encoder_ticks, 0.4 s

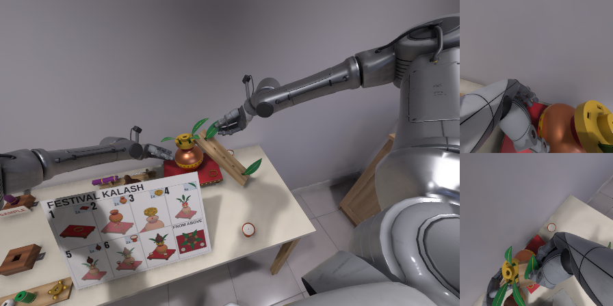R joints 97 80 -111 115 94 -23 140, 678 -255 1008, 27 89 -36, 37 -44 -82, 1, tips 17 42 134, 25 58 135, 8 61 137, -12 53 130. L joints 84 28 -101 67 112 -18 78, 782 -51 848, -21 -81 -55, -88 -8 47, 79, tips 11 -3 134, 25 -98 136, 6 -99 135, -12 -99 131. Torso joints 693. Base. Head -26 42. Camera 132 -39 1398, 66 -33 -67, -44 -90 0
3152,2958,780,3359,3113,1790,3640,1,17,42,134,25,58,135,8,61,137,-12,53,130,2999,2369,897,2813,3318,1839,2933,79,11,-3,134,25,-98,136,6,-99,135,-12,-99,131,693,0,0,2048,1751,2526

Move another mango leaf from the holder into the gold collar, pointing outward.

3157,2983,765,3373,3132,1793,3609,0,19,56,130,24,55,134,6,47,130,-12,53,130,3000,2369,896,2814,3317,1839,2934,79,11,-3,134,25,-98,136,6,-99,135,-12,-99,131,693,0,0,2048,1753,2526
